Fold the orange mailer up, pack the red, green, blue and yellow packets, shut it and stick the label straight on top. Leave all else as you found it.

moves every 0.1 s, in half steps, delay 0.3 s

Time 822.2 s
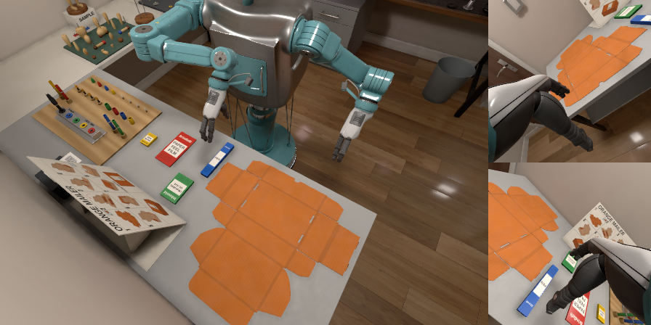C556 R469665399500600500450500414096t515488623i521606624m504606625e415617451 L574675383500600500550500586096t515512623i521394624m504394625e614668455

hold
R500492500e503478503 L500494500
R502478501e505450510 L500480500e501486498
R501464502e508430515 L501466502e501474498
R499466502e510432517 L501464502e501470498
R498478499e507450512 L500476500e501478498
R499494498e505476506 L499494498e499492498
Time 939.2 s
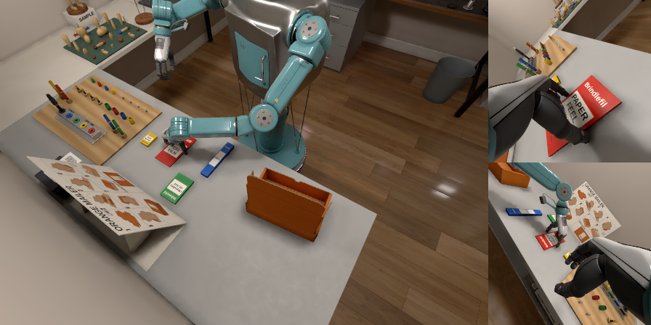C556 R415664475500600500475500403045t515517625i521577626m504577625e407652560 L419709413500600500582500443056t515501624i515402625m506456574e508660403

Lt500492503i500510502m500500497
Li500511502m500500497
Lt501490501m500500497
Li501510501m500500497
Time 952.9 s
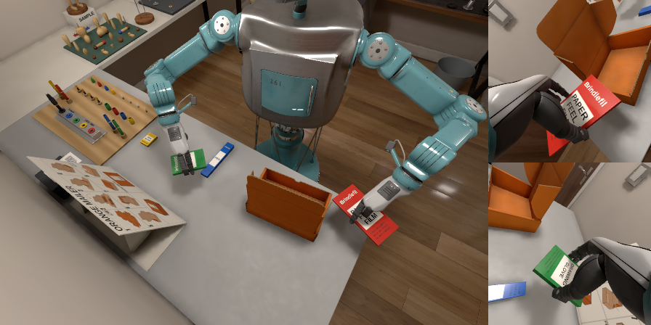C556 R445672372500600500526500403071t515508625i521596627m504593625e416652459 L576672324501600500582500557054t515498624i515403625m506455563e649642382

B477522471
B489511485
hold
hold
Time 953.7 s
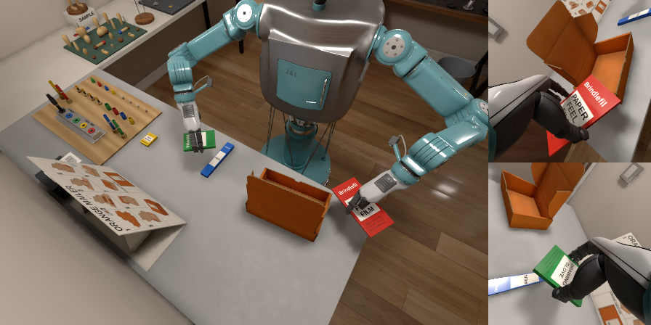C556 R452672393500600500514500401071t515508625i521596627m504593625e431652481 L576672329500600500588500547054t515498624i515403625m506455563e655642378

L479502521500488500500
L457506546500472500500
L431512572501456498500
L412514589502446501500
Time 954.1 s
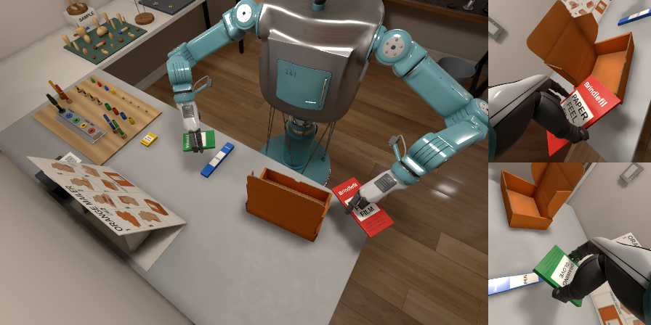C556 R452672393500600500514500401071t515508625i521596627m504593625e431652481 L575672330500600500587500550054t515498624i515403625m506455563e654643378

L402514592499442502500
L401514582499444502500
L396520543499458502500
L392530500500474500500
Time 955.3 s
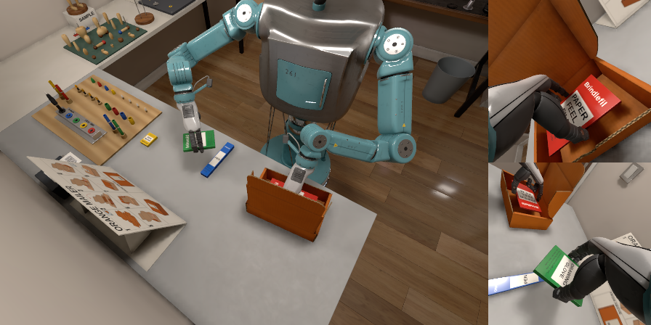C556 R452672393500600500514500401071t514508625i522596627m504593625e431652481 L528697346500600500545500589054t515498624i515403625m506455563e610668374

L501528498e505502504
L500518500
L502508499t499490500
hold
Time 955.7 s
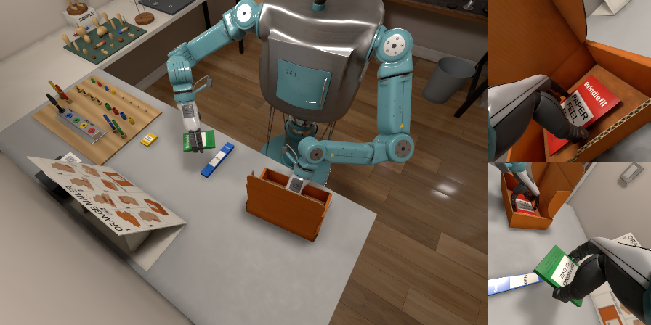C556 R452672393500600500514500401071t514508625i521596627m504593625e432652481 L528707345500600500545500589054t515498624i515403625m506455563e611670377

hold
hold
hold
hold
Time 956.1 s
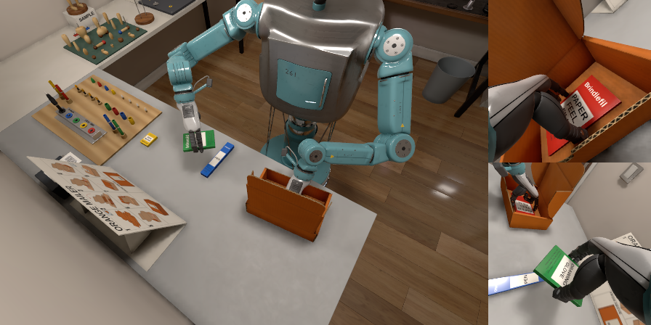C556 R452672393500600500514500401071t514508625i521596627m504593625e432652481 L528708345500600500545500589054t514498624i515403625m506455563e612670377

L501502498
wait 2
Lt500492501i500507501
Lt500497500i500502500
Lt500501500i500499500
Lt500501500i500499500
Lt500502500i500498500
Lt500503500i500498500
Lt500508500i500495499m500500502
Lt500510500i500494499m500501506
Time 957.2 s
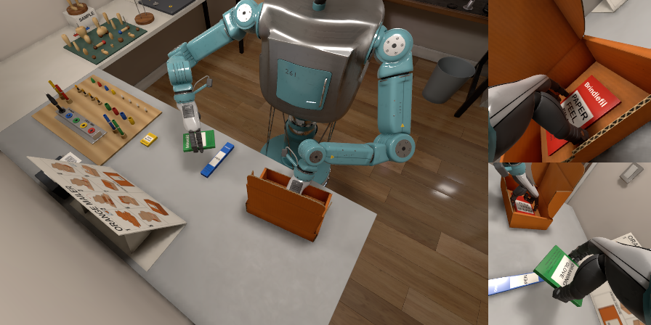C556 R452672393500600500514500401071t514508625i521596627m504593625e432652481 L528708345500600500545500589057t515500624i515401625m506455563e612670377

Lt501510499m500502507
Lt501508498m500501507
Lt501505498m500500506
Lt500499500i500499500
Lm500500503
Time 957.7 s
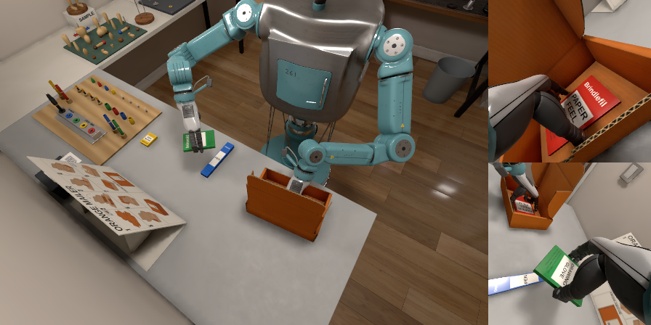C556 R452672393500600500514500401071t514508625i521596627m504593625e432652481 L528709345500600500545500589070t515511623i515396624m506457569e612670377

Rt501508500m499492500 Lt499497502
Lt500498501i500501500m500500501
hold
L500496500
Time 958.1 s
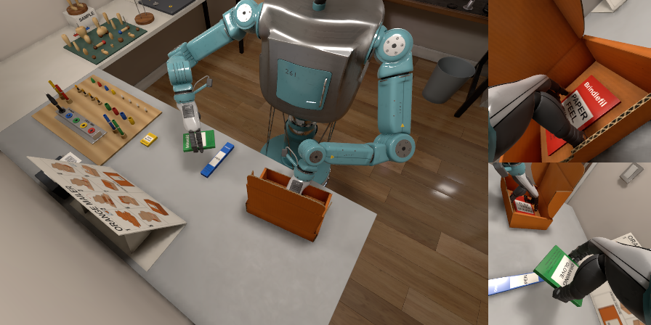C556 R452672393500600500514500401071t514508625i521596627m504593625e432652481 L528709345500600500545500589071t515512623i515395624m506457574e612670377

L500480500
L500460500
Rt499509499i501499500 L501432502
L505410506
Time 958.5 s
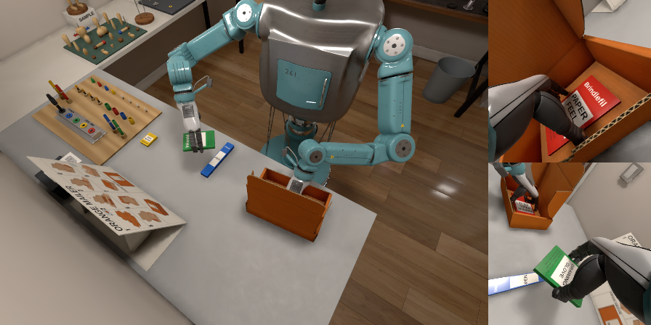C556 R452672393500600500514500401071t516508625i521596627m503593626e432652481 L528708345500600500545500589069t515511624i515397624m506457574e612670376

R504500499 L519396514
R514500496500504500500 L540398520e514464473
R548502485500512500500 L576420518
R585504473500520500500 L611446513
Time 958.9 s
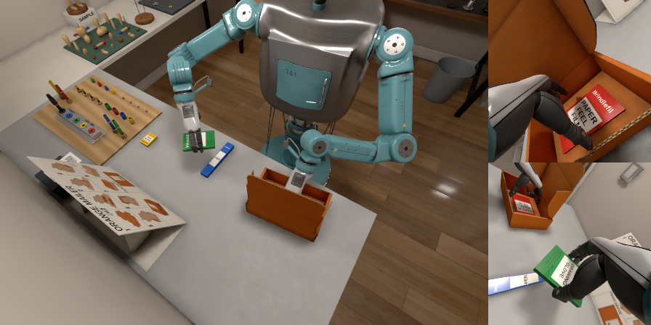C556 R452672393500600500514500401071t515508624i522595627m503593626e432652481 L529692346500600500545500589069t515510624i515396624m506457574e611665372

R613506462500526500500 L630464504502506499500
R627506458500530500500 L635472493501514498500
R633506457500530500500t498508500m501492499 L637476481501528498500
R631504457500530500500 L633476472502538499500
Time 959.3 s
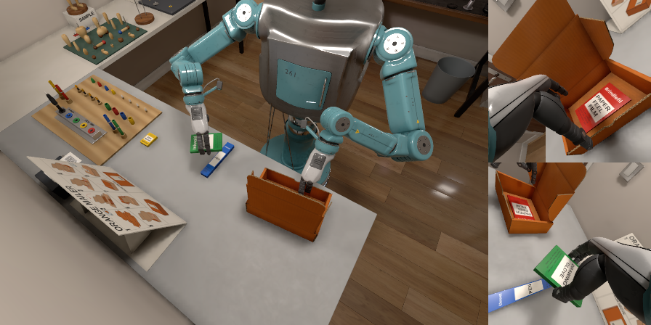C556 R465672389500600500504500400071t515508624i522595627m503593626e436657469 L547677349499600500546501589069t515510624i515396624m506457574e629659371

R613504464499528502500 L613478470502536501500
R592504470500522500500 L591480472500532500500
R585506473500520500500e565496434 L579482477500530500500e565318554
R599506466500522500500e564470423 L571484479500526500500e532322547
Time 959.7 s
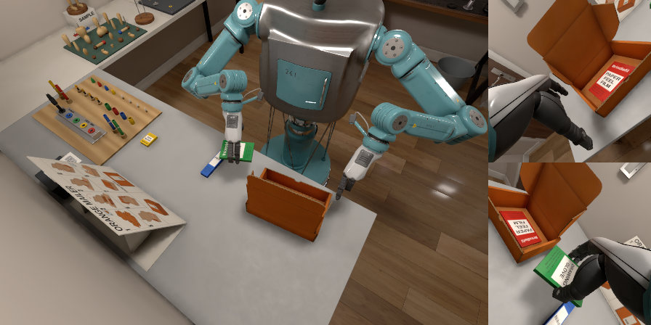C556 R492674380500600500481500402071t514508624i522595627m503592625e453663445 L575671345500600500564500577069t515510624i515396624m506457574e662638384

R616506459500526500500e572444410 L565484477499520502500
R607514439500524500500e570428416 L542492485
R584524418498518499500e562420431 L519496493500504500500
R551534402499510498500e547422445
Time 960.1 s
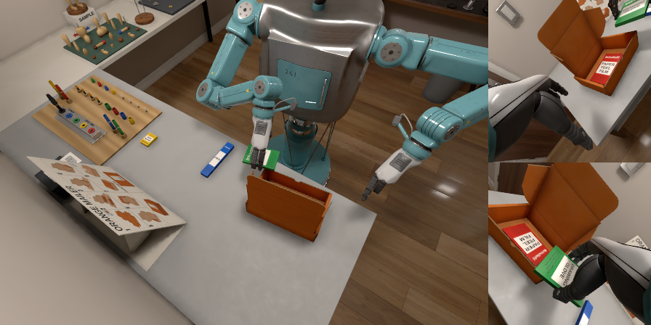C556 R513675373500600500465500406071t514508624i522595627m503592625e468657429 L592668340501600500578500562069t515510624i515396624m506457574e671605394

R526546397e541430460
R508562417e533466478
R498574449e524508497
R495582476e515532506
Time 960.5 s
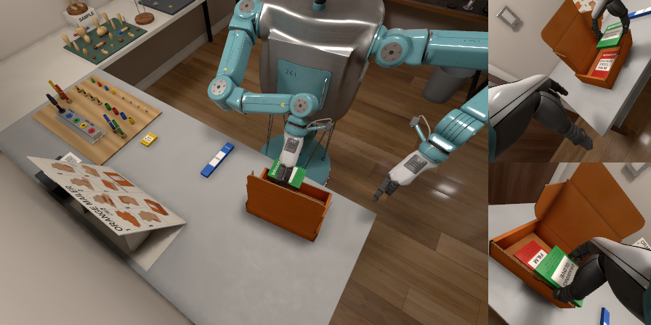C556 R529681356499600501455500411071t514508624i522595627m503592625e480641416 L596667339500600500580500560069t515510624i515396624m506457574e671603395

R493578488
R495562494
R499546498
R498530499
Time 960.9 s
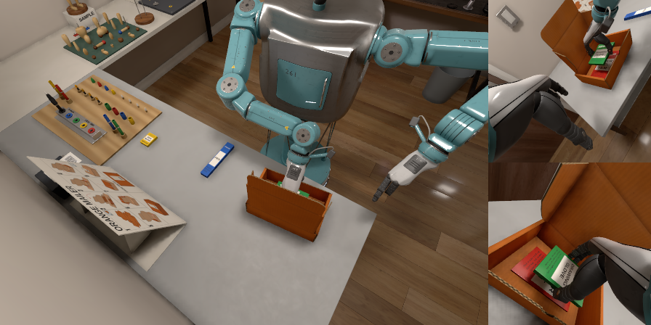C556 R529696345499600501455500411071t514508624i522595627m503592625e485644417 L595667339500600500580500560069t515510624i515396624m506457574e671603395

R498522501
R500512500
hold
R500500500
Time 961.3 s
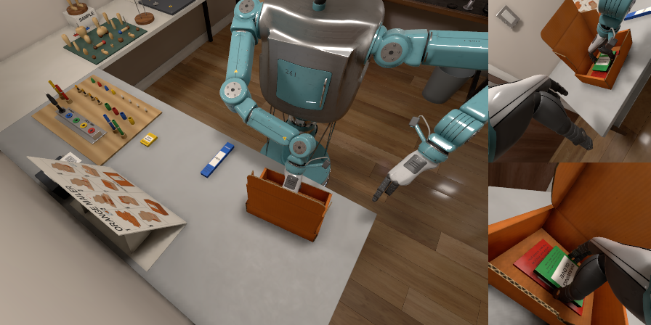C556 R528705345500600500455500411071t514508624i522595627m503592625e486648418 L595667339500600500580500560069t515510624i515396624m506457574e671603395

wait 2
Rt500509500i499499501m501493500
Rt500505500i499500500m500496500
Rt500501500i500499500m500499500
Rt500499500i501501500m500501500
Rt500498500i501502500m500501500
Rt500498500i500503500m500502500
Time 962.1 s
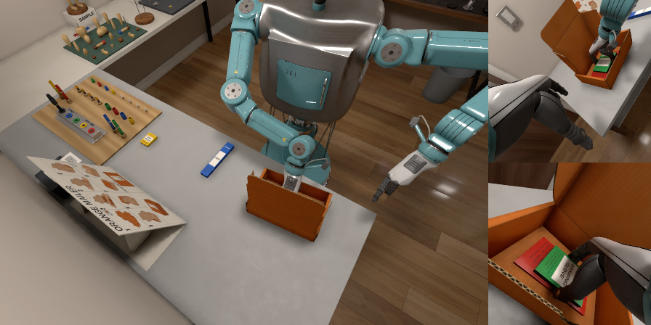C556 R528706345500600500455500411071t514507624i521595627m503593625e486648418 L595667339500600500580500560069t515510624i515396624m506457574e671603395

Rt500497500i500502499m500502500
Rt500489500i500505499m500507500
Rt501487500i500507498
Rt501490500i499509498m501505500
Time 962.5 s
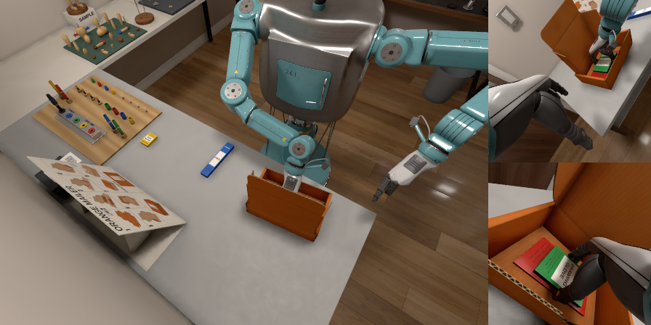C556 R528706345500600500455500411076t514505624i522597627m503595625e486648418 L595667339500600500580500560069t515510624i515396624m506457574e671603395

hold
hold
hold
R500482500i500500501
